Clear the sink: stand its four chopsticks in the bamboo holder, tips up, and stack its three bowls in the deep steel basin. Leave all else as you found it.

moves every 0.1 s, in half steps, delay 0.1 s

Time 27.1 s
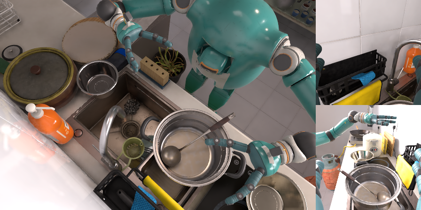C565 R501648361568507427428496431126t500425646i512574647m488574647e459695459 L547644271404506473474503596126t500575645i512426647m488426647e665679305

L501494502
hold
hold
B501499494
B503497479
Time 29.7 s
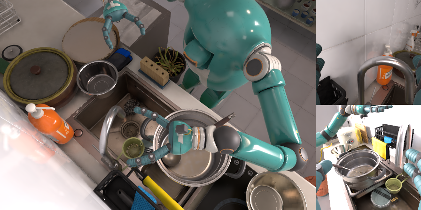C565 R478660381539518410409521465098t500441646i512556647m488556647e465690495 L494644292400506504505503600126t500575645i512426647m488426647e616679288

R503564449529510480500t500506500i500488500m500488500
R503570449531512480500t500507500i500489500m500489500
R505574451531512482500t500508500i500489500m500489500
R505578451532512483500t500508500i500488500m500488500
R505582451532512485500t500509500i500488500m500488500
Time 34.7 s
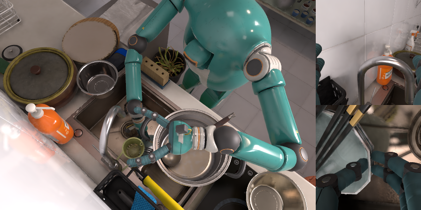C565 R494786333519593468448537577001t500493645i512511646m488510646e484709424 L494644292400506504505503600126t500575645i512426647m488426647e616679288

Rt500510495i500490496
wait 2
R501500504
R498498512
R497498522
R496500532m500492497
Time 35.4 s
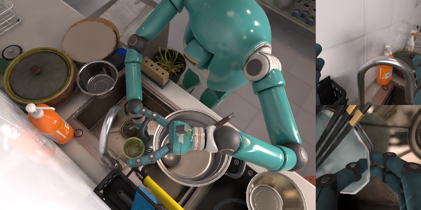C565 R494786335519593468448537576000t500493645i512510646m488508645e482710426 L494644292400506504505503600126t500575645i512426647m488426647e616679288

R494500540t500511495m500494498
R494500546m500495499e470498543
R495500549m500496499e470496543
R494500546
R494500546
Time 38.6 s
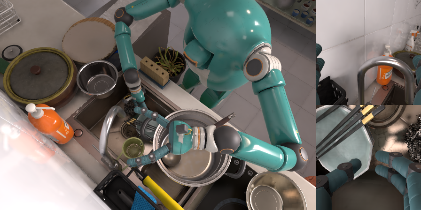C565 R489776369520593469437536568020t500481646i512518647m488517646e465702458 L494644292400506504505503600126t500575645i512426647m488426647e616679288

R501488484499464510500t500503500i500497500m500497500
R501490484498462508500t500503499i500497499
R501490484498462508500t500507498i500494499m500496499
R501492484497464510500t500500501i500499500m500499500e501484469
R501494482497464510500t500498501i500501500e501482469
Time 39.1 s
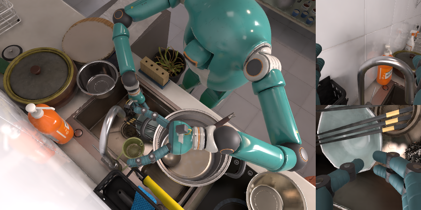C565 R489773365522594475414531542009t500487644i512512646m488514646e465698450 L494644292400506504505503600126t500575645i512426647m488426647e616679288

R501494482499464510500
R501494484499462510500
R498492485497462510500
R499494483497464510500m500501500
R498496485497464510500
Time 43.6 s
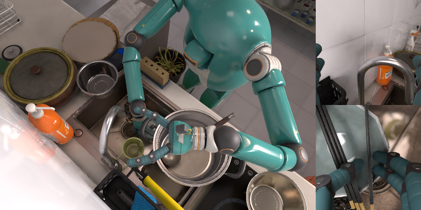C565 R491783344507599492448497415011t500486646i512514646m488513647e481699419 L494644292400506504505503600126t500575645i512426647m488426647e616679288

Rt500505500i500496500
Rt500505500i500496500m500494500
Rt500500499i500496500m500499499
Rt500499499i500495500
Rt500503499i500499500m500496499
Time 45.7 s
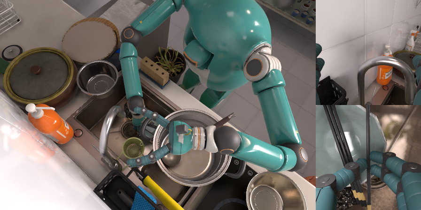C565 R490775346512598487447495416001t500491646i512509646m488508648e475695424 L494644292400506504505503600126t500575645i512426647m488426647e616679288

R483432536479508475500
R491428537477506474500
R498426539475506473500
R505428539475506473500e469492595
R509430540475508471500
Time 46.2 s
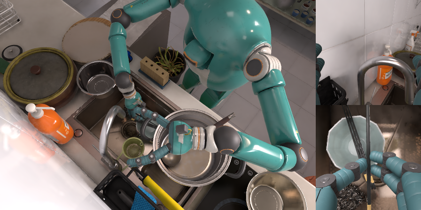C565 R488756356532588465440490421001t500491646i512509646m488508648e463692450 L494644292400506505505503600126t500575645i512426647m488426647e616679288

R510430541475508473500
R512434543475506473500
R514432544475506473500
R516434545475506473500
R517434547475506473500
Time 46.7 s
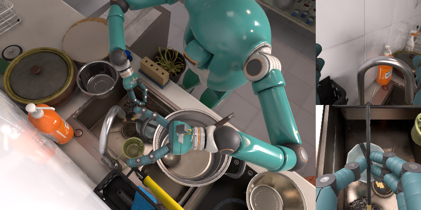C565 R492737367548567443432488428001t500491646i512509646m488508648e461693475 L494644292400506505505503600126t500575645i512426647m488426647e616679288

R518436550475506473500
R518434550475506473500e522506586
R518434551475506473500
R517434553473506473500
R518438558473506473500
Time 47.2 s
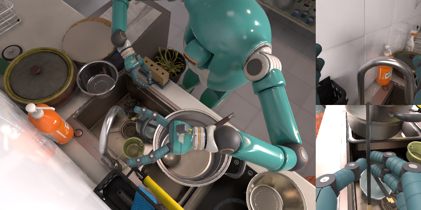C565 R497719380557539427425488435001t500491646i512509646m488508648e468696498 L494644292400506505505503600126t500575645i512426647m488426647e616679288

R517436560474506475500
R519436562474506475500
R521438563473504473500
R520442565473504473500e575556563
R522450563472504475500e589580550
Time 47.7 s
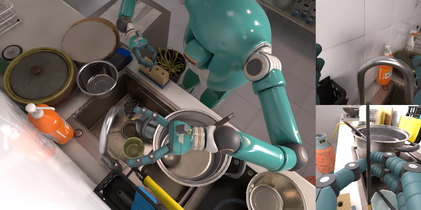C565 R502701397557507418419492442001t500491646i512509646m488508648e483704518 L494644292400506505505503600126t500575645i512426647m488426647e616679288

R525472549477504478500e589584531
R525492533484502485500e575570515
R519504514e547542504
R510510503497500497500e520520498
Re505506497
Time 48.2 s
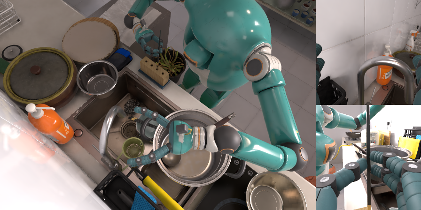C565 R507698404555490417417494445001t500491646i512509646m488508648e499718522 L494644292400506504505503600126t500575645i512426647m488426647e616678288

R501504498
hold
hold
R505504497
R511510497
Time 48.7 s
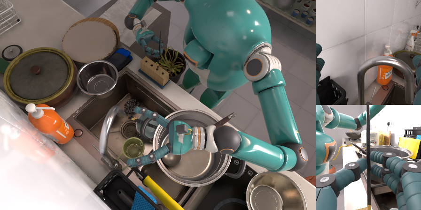C565 R508699404556490417417494445001t500491646i512509646m488508648e499718522 L494644292400506504505503600126t500575645i512426647m488426647e616679288

R519516493501500498500
R524520491
R521516492501500498500
R514512494
R507514496
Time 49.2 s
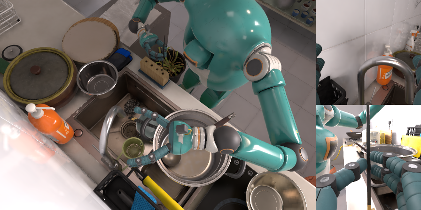C565 R513703402555489418417496445001t500491646i512509646m488508648e501721522 L494644292400506504505503600126t500575645i512426647m488426647e616679288

R502516499
R501516498
R501514496
R501514496t500510496m500489495
R501512498
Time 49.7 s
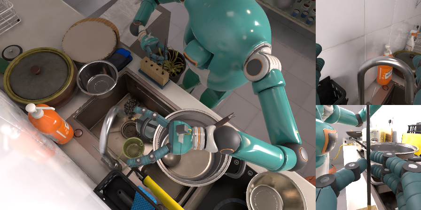C565 R513707401555489418417496445001t500491646i512509646m488508648e503723521 L494644292400506504505503600126t500575645i512426647m488426647e616679288

R500508500
hold
hold
hold
R500518500
R499536502
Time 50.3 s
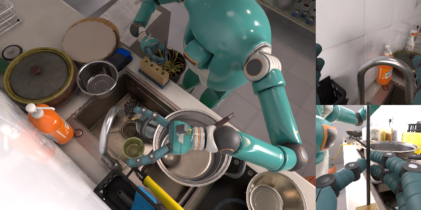C565 R513708401556489418417496445001t500491646i512509646m488508647e504724521 L494644292400506504505503600126t500575645i512426647m488426647e616679288

R499550502
R500554500t500508496i500494497m500492496e516514496
R501542498t500503499i500498499m500497499
R500524500t500499500i500501500m500501500
R498510499t500498500i500502500m500502500
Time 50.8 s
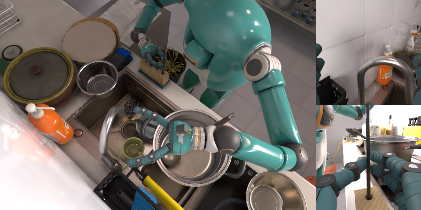C565 R514720401556489418417496445002t500490646i512510646m488508647e508727520 L494644292400506504505503600126t500575645i512426647m488426647e616679288

Rt500497500i500503500m500503500
R500500500t500496500i500504500m500504500
Rt500496499i500505500m500505499
Ri500502500
hold
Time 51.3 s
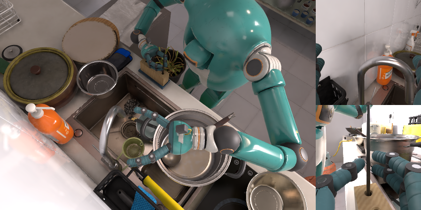C565 R513721402556489418417496445013t500485645i512515646m488514647e508727520 L494644292400506504505503600126t500575645i512426647m488426647e616679288

Rm500501500
hold
R499500502
R496500507
R486500512501498502500
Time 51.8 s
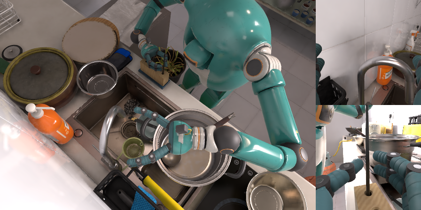C565 R513721402556489418417496445013t500484645i512515646m488515647e508727520 L494644292400506504505503600126t500575645i512426647m488426647e616679288

R472500516506494506500
R466500508509488511500
R469502484513482519500
R476508463516478524500
R481512452518478524500
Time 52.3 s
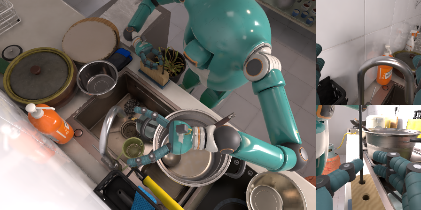C565 R506721402564502423424492436013t500484645i512514646m488515647e494721515 L494644292400506504505503600126t500575645i512426647m488426647e616679288

R482514449518480524500
R485518447518482524500
R488524444519482527500
R490530443521484527500
R490536443521486527500
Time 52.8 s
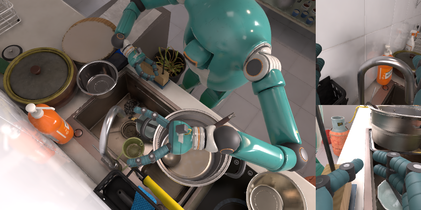C565 R502728386573533441441488420013t500484645i512514646m488515647e476715494 L494644292400506504505503600126t500575645i512426647m488426647e616679288

R494542444520490529500
R494546444520492531500
R496548446520492529500
R495550448520494529500
R494550450520496531500
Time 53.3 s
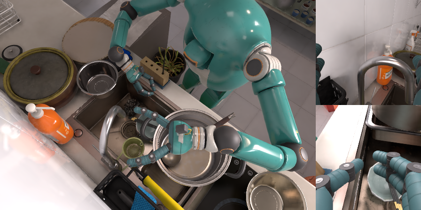C565 R501740373567559455451489414013t500484645i512514646m488515647e469710473 L494644292400506504505503600126t500575645i512426647m488426647e616679288

R493546454520496531500
R492542458520496529500
R489538461520496529500
R488536465520494531500
R487534469520494531500
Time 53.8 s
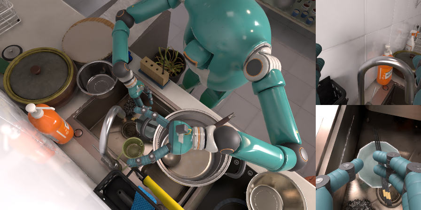C565 R498752362549582471457493410013t500484645i512514646m488515647e467704453 L494644292400506504505503600126t500575645i512426647m488426647e616679288

R486532471520496531500e505468430
R487532473520496531500
R487530475520496531500
R488534478520496531500
R488538478520496531500
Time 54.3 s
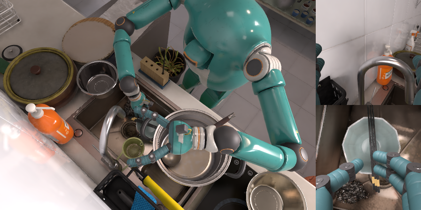C565 R494761355524596489462499407013t500484645i512514646m488515647e471698434 L494644292400506504505503600126t500575645i512426647m488426647e616679288

R492542479518496529500
R496542484513496521500
R499538491509498513500
R499526498
R501512498
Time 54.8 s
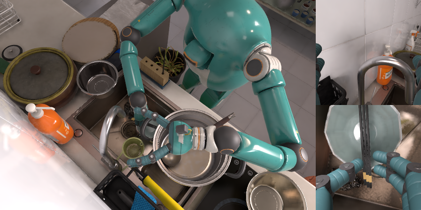C565 R492771352505600502465504407013t500484645i512514646m488515647e478698423 L494644292400506504505503600126t500575645i512426647m488426647e616679288

R502506501
R502502501
hold
hold
R503508503
R508516507i500501500m500499500
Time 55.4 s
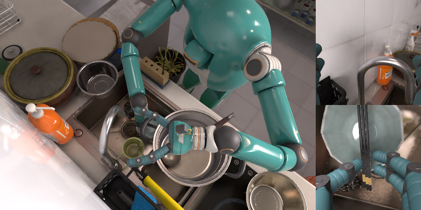C565 R492773352505600502465504407013t500484645i512514646m488515647e478699423 L494644292400506504505503600126t500575645i512426647m488426647e616679288

R513526512t500503499i500498500m500497499
R515530513t500499500i500501500m500499499
R511528512499502502500t500503499i500498499m500497499
R506522506t500500501i500500501m500501501
R501516502t500500501i500500501m500501501
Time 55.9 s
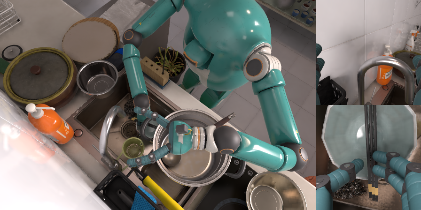C565 R495780355504600502464503407010t500486645i512514646m488513646e479703425 L494644292400506504505503600126t500575645i512426647m488426647e616679288

R499510502
R504506507
R505506516m500503501
R508506523
R509502526
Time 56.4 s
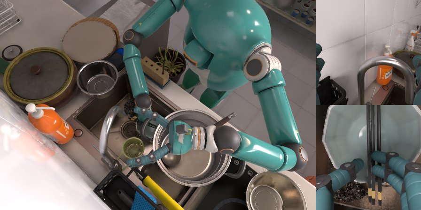C565 R495781356504600501464503407012t500485646i512514647m488514646e478704427 L494644292400506504505503600126t500575645i512426647m488426647e616679288

R505496516e488492511
R499488502m500501501
R491486481
R487492467m500499500
R487502467
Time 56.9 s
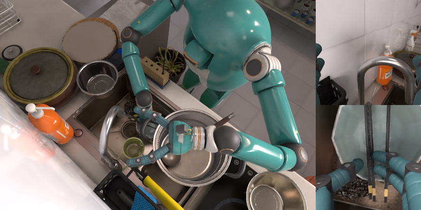C565 R495779357504600502464503407013t500485646i512514647m488515647e478702425 L494644292400506504505503600126t500575645i512426647m488426647e616679288

R489510474
R495518484
R499522491
R501520498
R500512500
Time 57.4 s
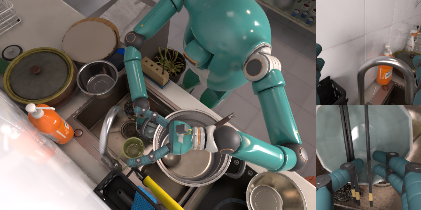C565 R493783351504600502464504407012t500485646i512514647m488514647e482704422 L494644292400506504505503600126t500575645i512426647m488426647e616679288

hold
R500502500
Rt500505500i500495500m500495500
Ri500494500m500494500
Rt500506500m500494500
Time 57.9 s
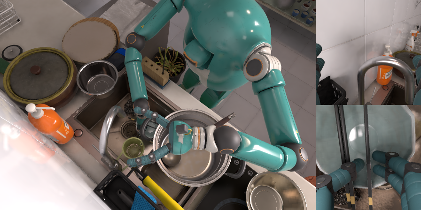C565 R493784351504600502464503407006t500488646i512511647m488511647e482704422 L494644292400506504505503600126t500575645i512426647m488426647e616679288

Rt500506500i500494500m500494500
Rt500502499i500497499m500497499
Rt500506497i500495497m500495497
Rt500510495i500492496m500492496
Rt500512494i500491496m500491496
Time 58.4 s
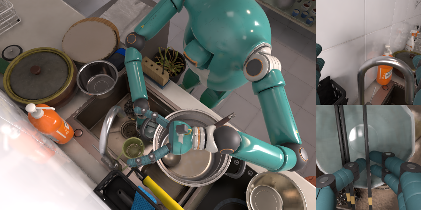C565 R493784351504600502464503407002t500490646i512509647m488509647e482704422 L494644292400506504505503600126t500575645i512426647m488426647e616679288

hold
R500494500
R500486500
R500480500
R500480500
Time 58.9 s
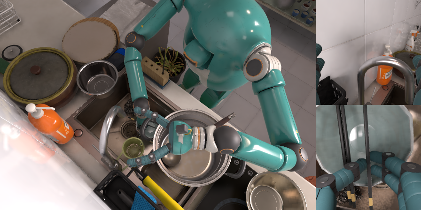C565 R493781351504600502464503407001t500491645i512509647m488509647e481703422 L494644292400506504505503600126t500575645i512426647m488426647e616679288

R500488500
hold
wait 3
R497492503499500498500
R493480510494502492500
R486460519488508486500
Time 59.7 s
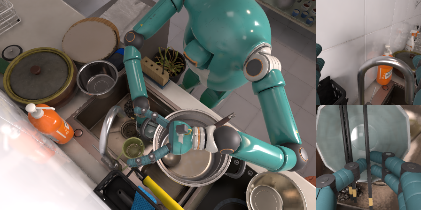C565 R493778352506600501464503407001t500491645i512509647m488509647e478702424 L494644292400506504505503600126t500575645i512426647m488426647e616679288

R481440528483512480500
R484426533479512475500e448484587
R488422534477510472500
R492422533475510471500
R496426534477512472500
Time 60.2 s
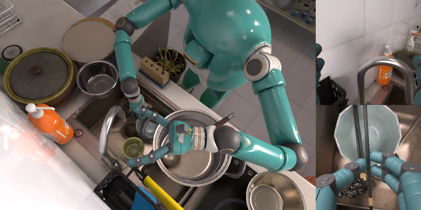C565 R490761359525595482455495411001t500491645i512509647m488509647e466699447 L494644292400506505505503600126t500575645i512426647m488426647e616679288

R498428535477512472500
R500430535475510471500
R502434536475510471500
R503434539477510472500
R507436540477510472500
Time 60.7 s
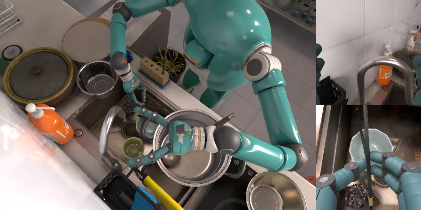C565 R490741368544579458443488418001t500491645i512509647m488509647e464700470 L494644292400506505505503600126t500575645i512426647m488426647e616679288

R506438542477510472500e508506582
R507440544477510472500e515506582
R509442545475510471500e521510582
R513442548476510470500
R516444549478510470500
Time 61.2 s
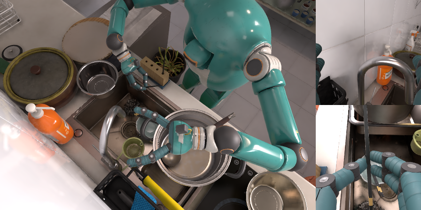C565 R493724379556554438433487427001t500491645i512509647m488509647e468703492 L494644292400506505505503600126t500575645i512426647m488426647e616679288

R520444552475510471500
R523446555475510471500
R526448558475510471500
R532450560475510471500
R536456561478510470500
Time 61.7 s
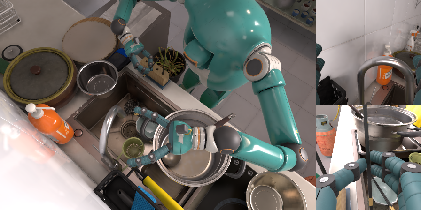C565 R499709394560523423423491437001t500491645i512509647m488509647e482708513 L494644292400506505505503600126t500575645i512426647m488426647e616679288

R536464561477508472500
R530482551480508477500
R524498539484506483500
R513508521491502489500
R504510507
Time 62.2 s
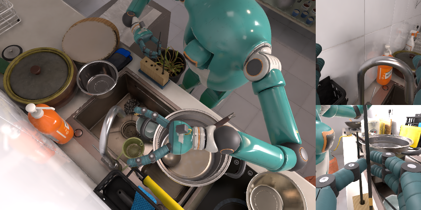C565 R506702407556498417417497444001t500491645i512509647m488509647e500715525 L494644292400506505505503600126t500575645i512426647m488426647e616679288

R502508501
hold
hold
hold
R499508498499500498500
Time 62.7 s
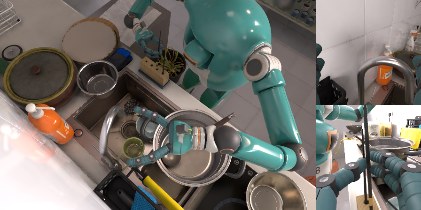C565 R507704407556497417417497444001t500491645i512509647m488509647e501716525 L494644292400506504505503600126t500575645i512426647m488426647e616679288

R499518498499500496500
R499522498499500496500
R499520496
R501518496501500498500
R501516498
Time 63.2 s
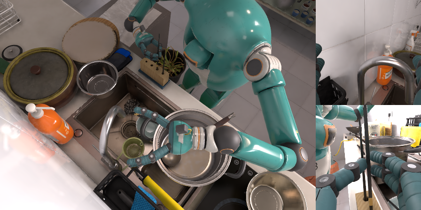C565 R507709406556494417417500444001t500491645i512509647m488509647e503719524 L494644292400506504505503600126t500575645i512426647m488426647e616679288

R501516498
R503516497
R503514497
R501512498
R500508500e499498502
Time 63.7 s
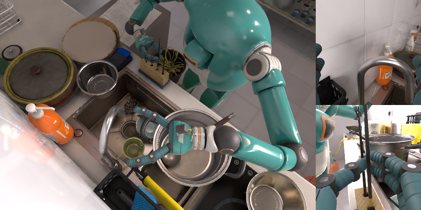C565 R507713406556494417417500444001t500491645i512509647m488509647e504721523 L494644292400506504505503600126t500575645i512426647m488426647e616679288

hold
hold
hold
R498516499
R498532499
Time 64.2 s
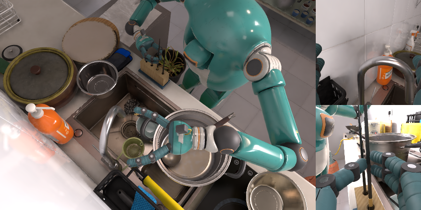C565 R507714406556495417417500444001t500491645i512509647m488509647e504721523 L494644292400506504505503600126t500575645i512426647m488426647e616679288

R500546500
R500550500t500507497i500492497m500493497
R500538500t500503499i500497499m500498499
R500522500t500499500i500501500m500501500
R500510500t500498500i500502500m500502500
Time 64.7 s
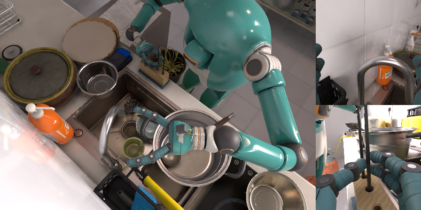C565 R507724406556494417417500444003t500490646i512510647m488509647e508725521 L494644292400506504505503600126t500575645i512426647m488426647e616679288

Rt500497500i500504500m500503500
Rt500496500i500504500m500504500
Ri500504500m500504500
hold
hold
